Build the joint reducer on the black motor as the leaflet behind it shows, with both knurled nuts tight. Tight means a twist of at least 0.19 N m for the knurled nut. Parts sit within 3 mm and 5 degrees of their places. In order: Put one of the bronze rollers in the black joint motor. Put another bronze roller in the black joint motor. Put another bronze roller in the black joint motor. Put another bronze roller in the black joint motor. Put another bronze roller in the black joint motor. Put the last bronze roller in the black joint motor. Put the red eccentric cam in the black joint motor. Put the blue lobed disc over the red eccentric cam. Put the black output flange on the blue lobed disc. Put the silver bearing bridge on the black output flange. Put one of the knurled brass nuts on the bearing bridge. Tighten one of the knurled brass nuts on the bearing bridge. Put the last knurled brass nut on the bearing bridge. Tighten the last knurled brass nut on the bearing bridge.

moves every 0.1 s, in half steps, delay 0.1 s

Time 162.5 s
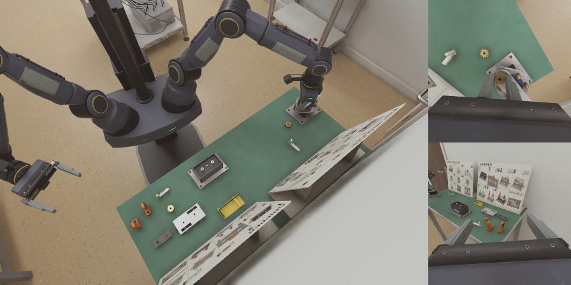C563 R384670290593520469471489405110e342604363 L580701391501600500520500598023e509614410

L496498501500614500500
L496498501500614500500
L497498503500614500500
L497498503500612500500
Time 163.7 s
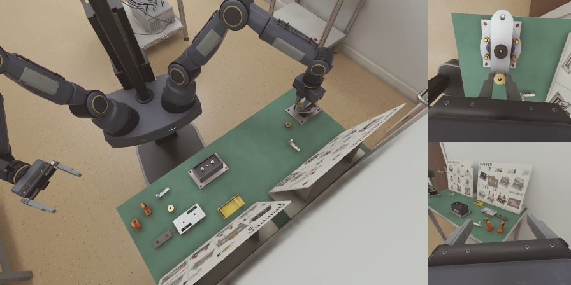C563 R384670290593520469471489405110e342604363 L580701390500600500549500413023e512616420

L498496501500612500500
L498496501500588500500
L498496501500544500500
hold
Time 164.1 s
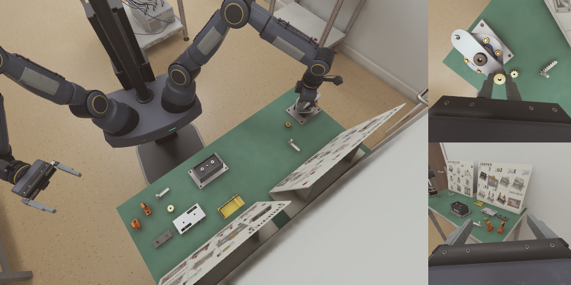C563 R384670290593520469471489405110e342604363 L580701391499600500476500403023e513616423

hold
L498496501499500498512
hold
hold
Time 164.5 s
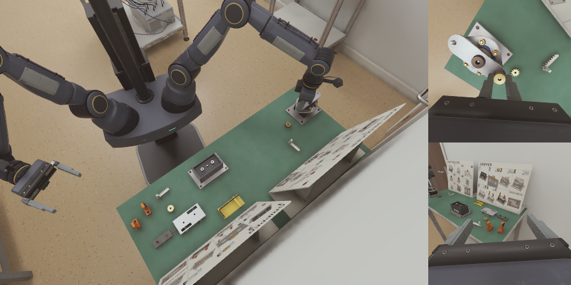C563 R384670290593520469470489405110e342604363 L580701391500600500470500405023e513616423

hold
hold
L498500501
hold
L498502501
